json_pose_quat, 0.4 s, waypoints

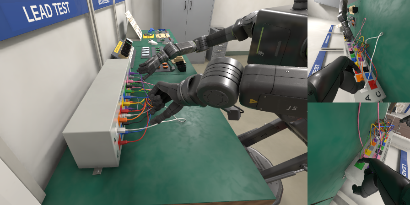R 635 -213 65, 90 -26 -35, 21 96 -18, 39, tips 15 21 124, 35 111 120, 6 40 64, -10 37 59, -22 37 55. L 562 264 140, 67 0 -74, 1 100 0, 14, tips 15 -26 124, 15 -68 125, 6 -44 74, -10 -40 66, -21 -39 60. Base. Camera 572 622 431, -2 -83 -56, -100 4 -2
{"right": {"position": [0.635, -0.213, 0.065], "rotation": [0.553, 0.037, 0.822, -0.135], "gripper": 0.039, "thumb": [0.015, 0.021, 0.124], "index": [0.035, 0.111, 0.120], "middle": [0.006, 0.040, 0.064], "ring": [-0.010, 0.037, 0.059], "little": [-0.022, 0.037, 0.055]}, "left": {"position": [0.562, 0.264, 0.140], "rotation": [0.358, 0.004, 0.934, 0.000], "gripper": 0.014, "thumb": [0.015, -0.026, 0.124], "index": [0.015, -0.068, 0.125], "middle": [0.006, -0.044, 0.074], "ring": [-0.010, -0.040, 0.066], "little": [-0.021, -0.039, 0.060]}, "base": [0.000, 0.000, 0.000]}

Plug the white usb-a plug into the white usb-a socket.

{"right": {"position": [0.643, -0.218, 0.068], "rotation": [0.559, 0.052, 0.815, -0.143], "thumb": [0.015, 0.022, 0.124], "index": [0.029, 0.110, 0.121], "middle": [0.005, 0.041, 0.064], "ring": [-0.010, 0.038, 0.059], "little": [-0.021, 0.037, 0.055]}, "left": {"position": [0.563, 0.264, 0.140], "rotation": [0.358, 0.004, 0.934, -0.001], "gripper": 0.015, "index": [0.015, -0.067, 0.125]}}
